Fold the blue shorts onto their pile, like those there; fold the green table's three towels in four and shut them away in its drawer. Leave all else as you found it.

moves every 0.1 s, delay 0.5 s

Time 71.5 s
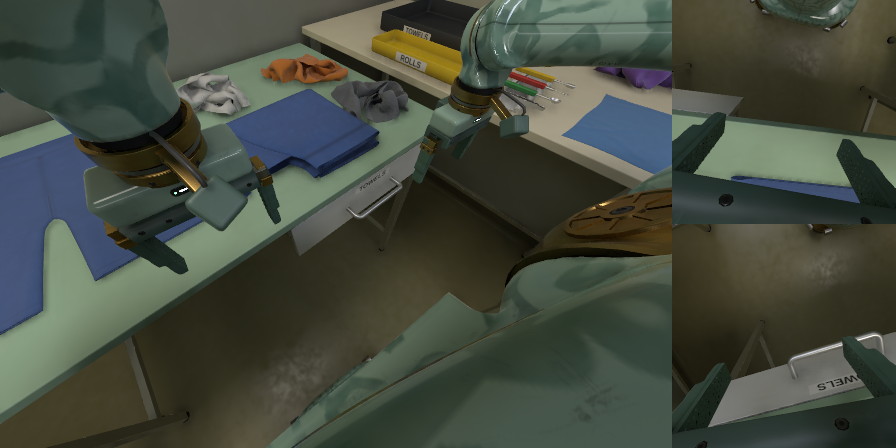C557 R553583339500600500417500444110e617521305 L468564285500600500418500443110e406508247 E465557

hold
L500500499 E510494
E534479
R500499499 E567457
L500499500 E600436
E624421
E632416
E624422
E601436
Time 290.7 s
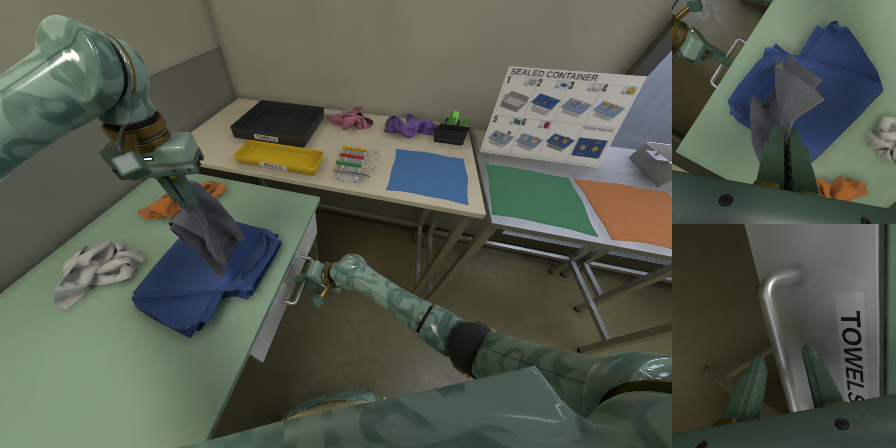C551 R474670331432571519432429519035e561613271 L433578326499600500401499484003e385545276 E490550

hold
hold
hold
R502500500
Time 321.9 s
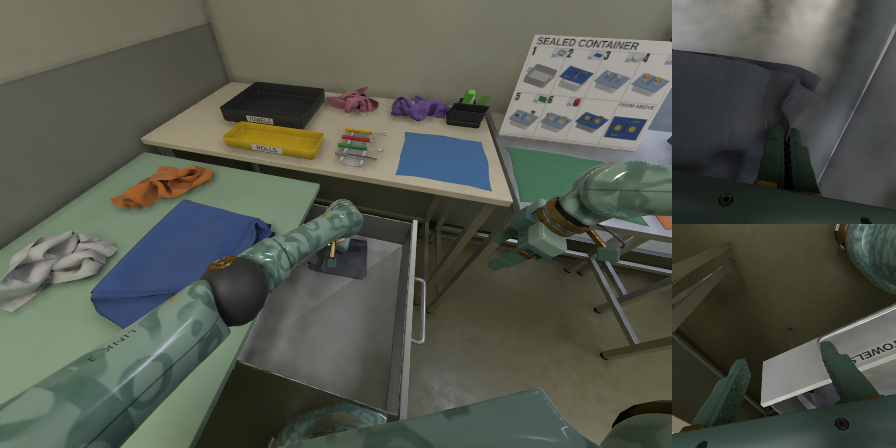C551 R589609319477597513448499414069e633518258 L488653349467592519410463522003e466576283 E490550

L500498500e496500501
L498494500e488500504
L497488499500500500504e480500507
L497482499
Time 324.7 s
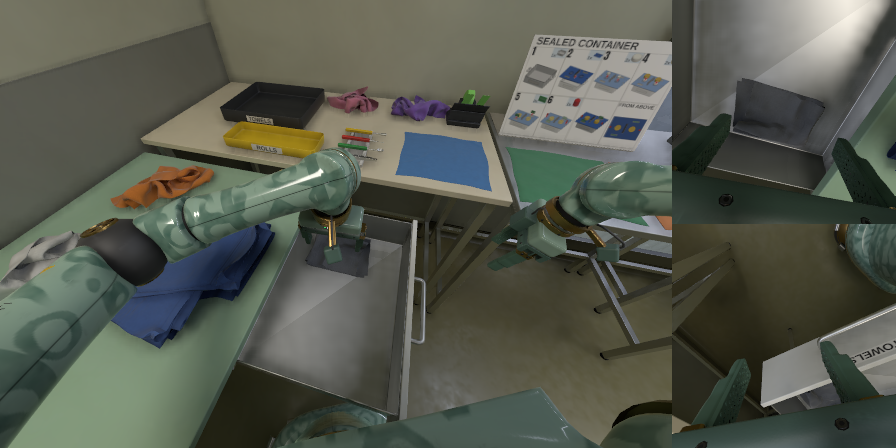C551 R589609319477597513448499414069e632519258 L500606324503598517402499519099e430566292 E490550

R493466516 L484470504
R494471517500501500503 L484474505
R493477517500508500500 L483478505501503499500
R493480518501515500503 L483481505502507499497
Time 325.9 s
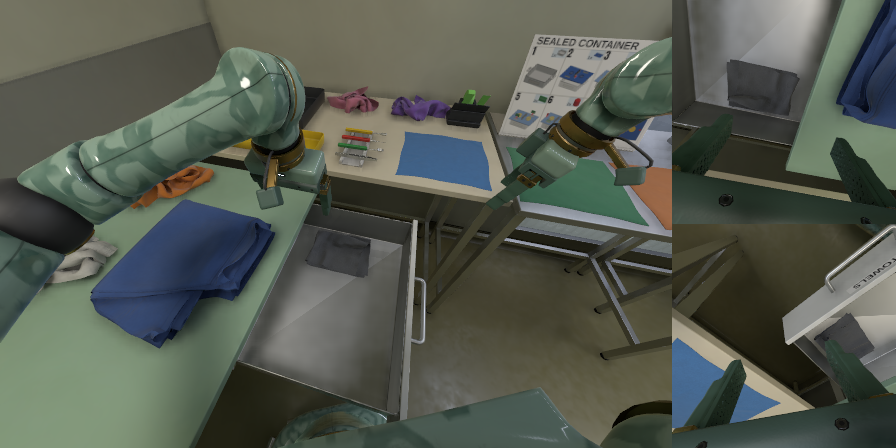C551 R583578337481596519429499429078e622500265 L483579329507598520404501530096e415549292 E490550

R491492521501519501500e484495515 L483491512503509499500
R491493521502518500503e484496516 L482493513502508499496
R491495522502518500500e483498517 L483495514502508499500
R491496521501517500500e483499518 L484497513503508499500
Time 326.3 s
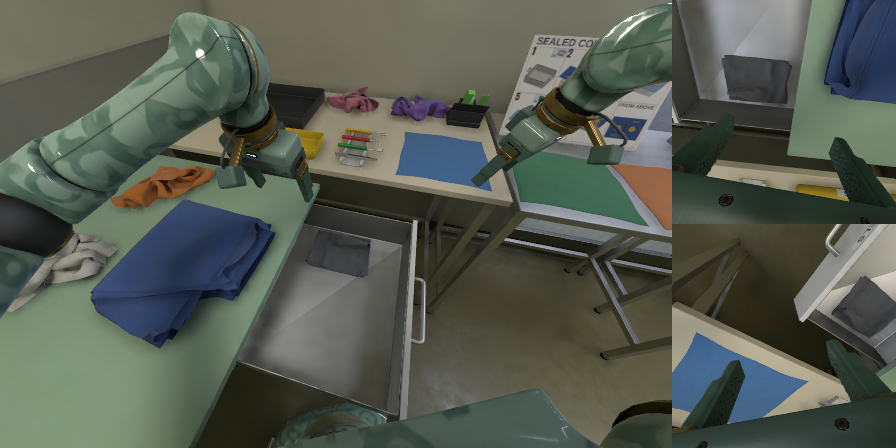C551 R579573345487596525413501451081e613493270 L476573333511597522409501541093e411549290 E490550

R494498513501511500500 L490499508
hold
L500499499
hold
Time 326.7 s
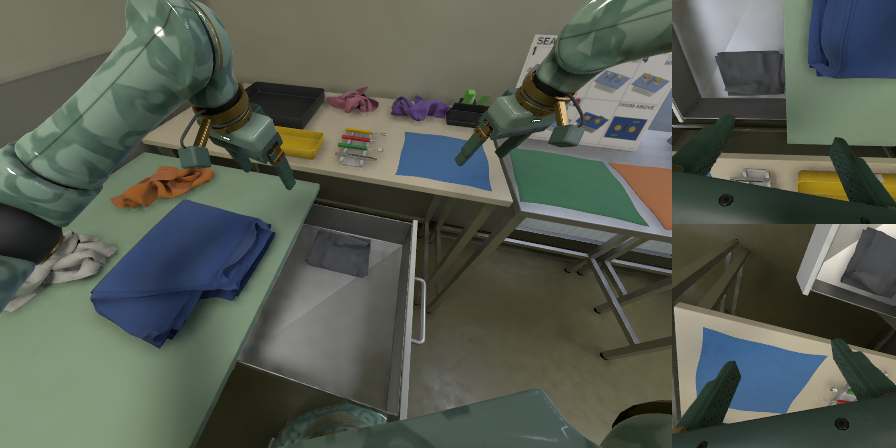C551 R575569356494595529402500479089e605490279 L468569339516596524415501553089e407552288 E490550

R500500500
hold
hold
hold
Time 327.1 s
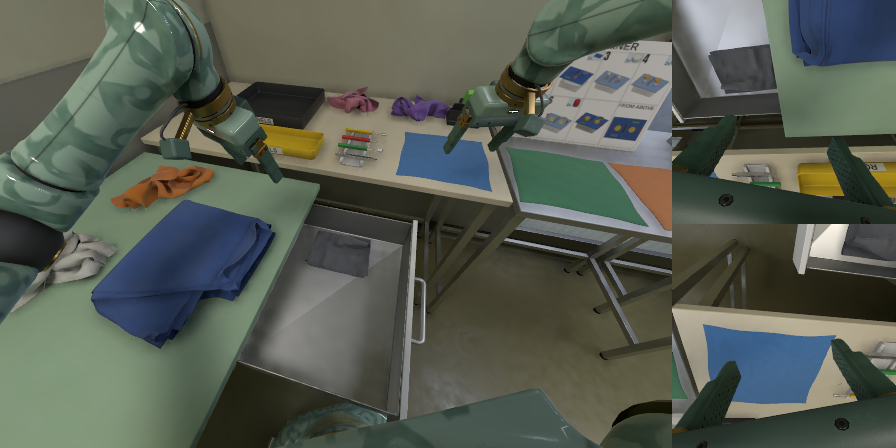C551 R573569360498595531400500493089e602490282 L464569342519595525419501558089e406554288 E490550

hold
hold
L501499499
L501498499
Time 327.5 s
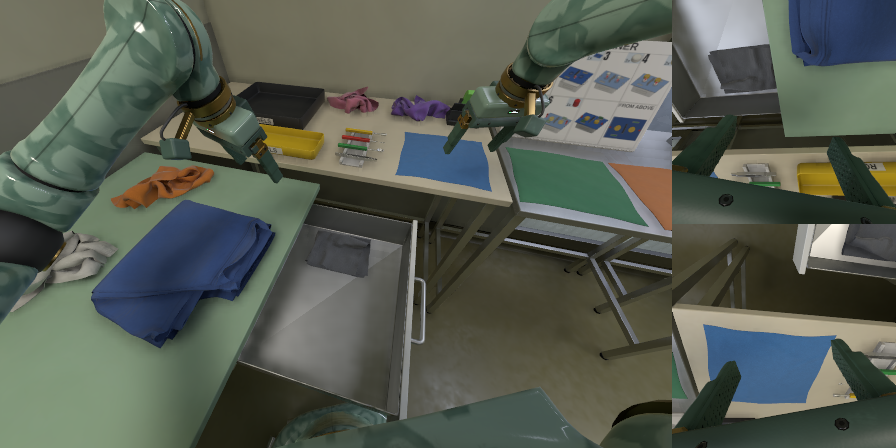C551 R573569360498595531400500492089e602490282 L464569342518595525418501558089e406554288 E490550

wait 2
L500500499
hold
B500500505
B500500513
B501500522
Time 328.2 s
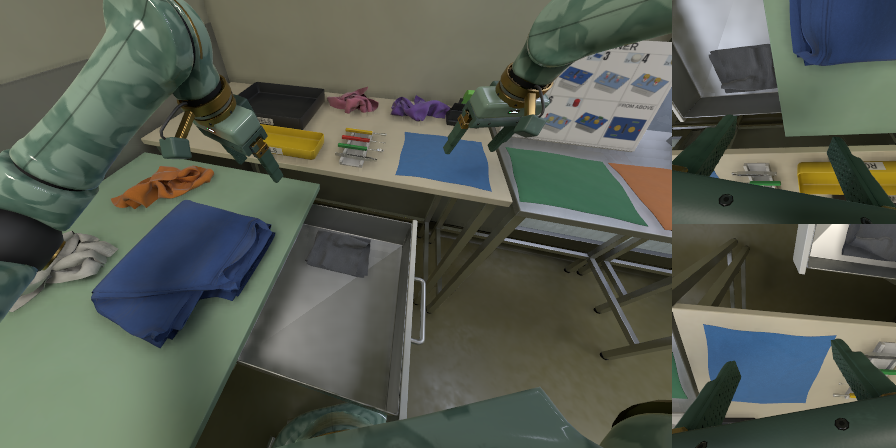C551 R573569360498595531400500492089e602490282 L464569342518595525418501558089e406553288 E490550

B501500531
B501499540
B501499548
B501499556
B501500563
B502500568
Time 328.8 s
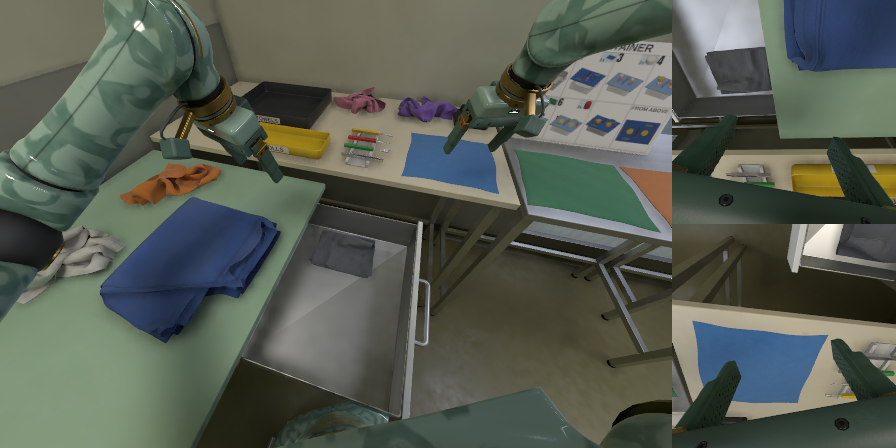C551 R573569360498595531400500492089e602490282 L464569342518595525418500558089e406553288 E490550

B502499572
B502499576
B502499580
B502500582
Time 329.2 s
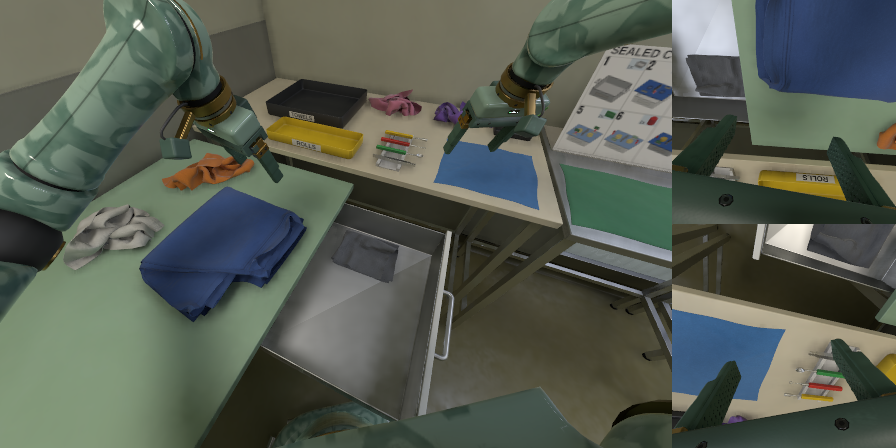C551 R573569360498595531400500492089e601490282 L464569342518595525418500558089e406553288 E490550

B502500583
B502499583
B502499583
B502499579
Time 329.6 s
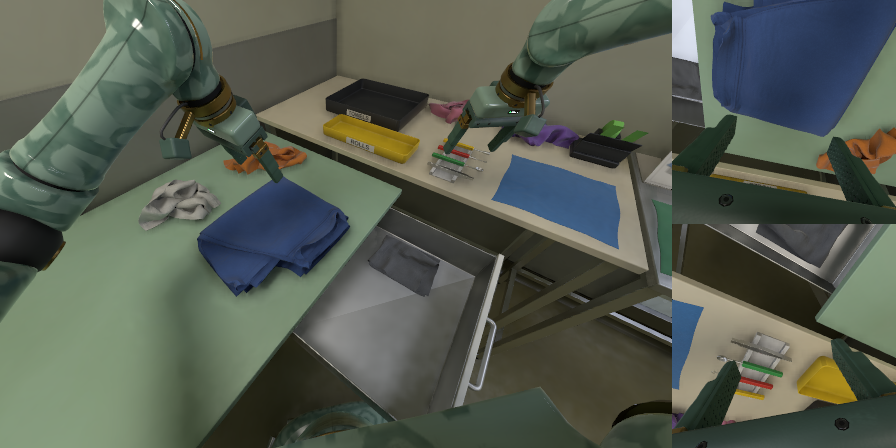C551 R573569360498595531400500492089e602490282 L464569342518595525418501558089e406553288 E490550

B502499577
B502500572
B502500566
B501499560
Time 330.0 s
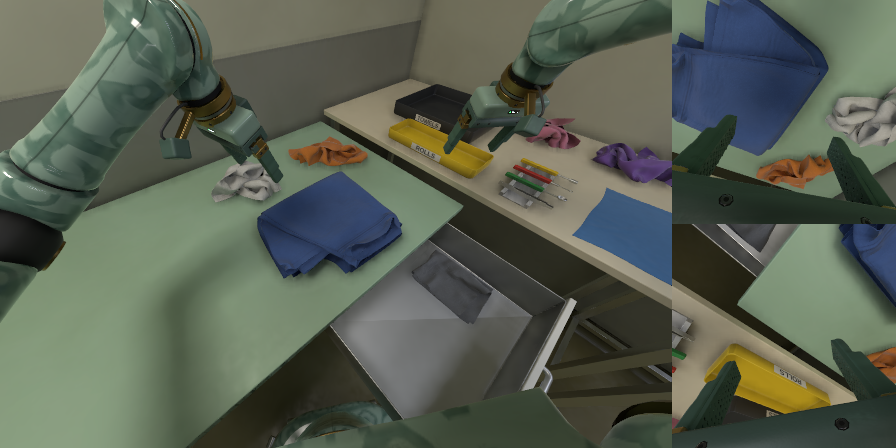C551 R573569360498595531400500492089e602490282 L464569342519595525418501558089e406553288 E490550

B501499553
B501500546
B501500536
B501500528
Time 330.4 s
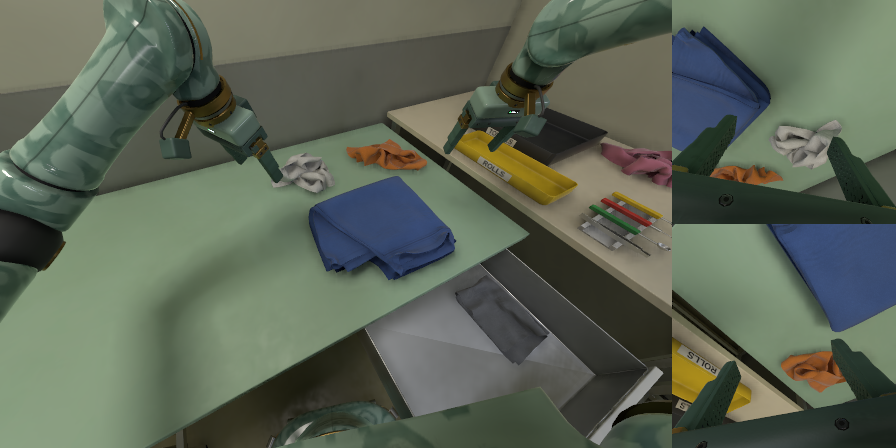C551 R573569360498595531400500492089e602490282 L464569342519595525418501558089e406553288 E490550

B501500519
B500500510
hold
hold
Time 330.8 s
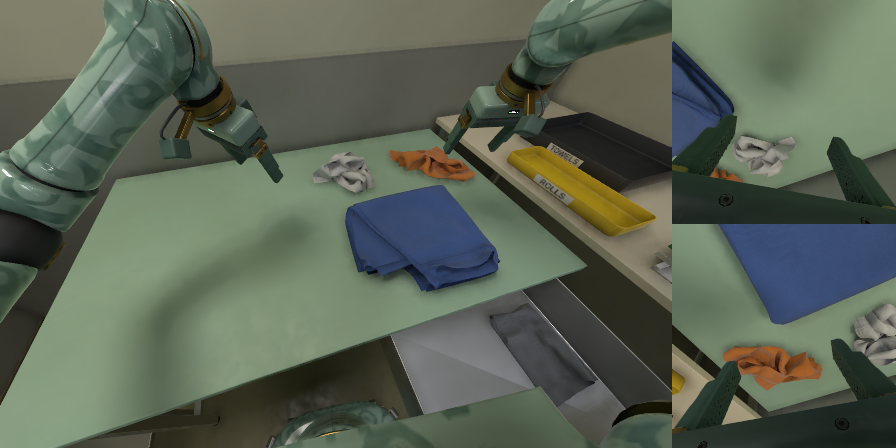C551 R573569360498595531400500492089e601490283 L464569342519595525418501558089e405553287 E490550

hold
hold
hold
hold
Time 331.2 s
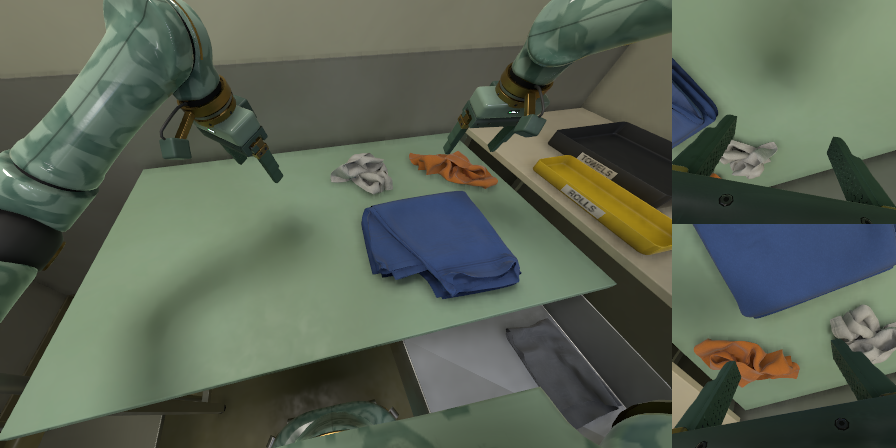C551 R573569360498595531400500492089e602490282 L464569342519595525418501558089e406553288 E490550

E501497
E503482
E506462
E508450
E507457
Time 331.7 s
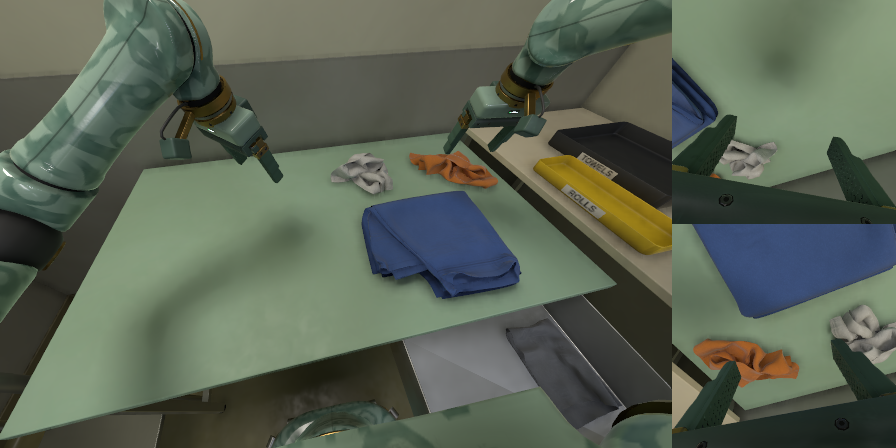C551 R573569360498595531400500492089e602490282 L464569342518595525418501558089e406553288 E490550

hold
hold
hold
hold
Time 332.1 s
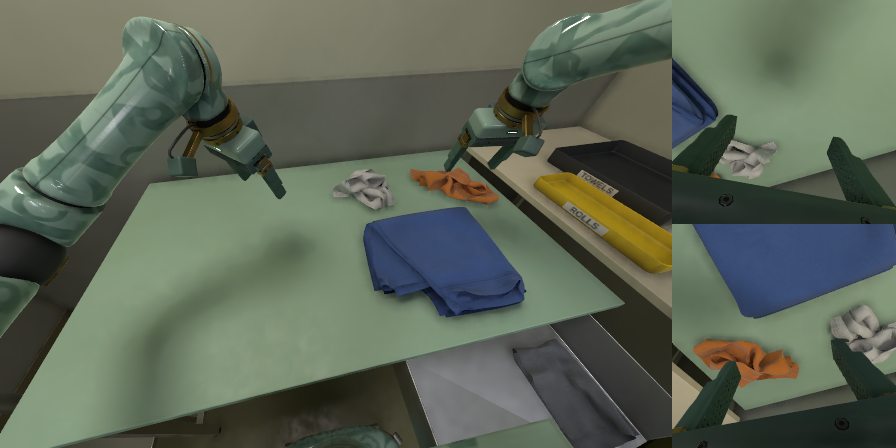C544 R575571358499595531400500494089e603492279 L467571342519595525420501560089e407556289 E491543

hold
hold
hold
B502501495
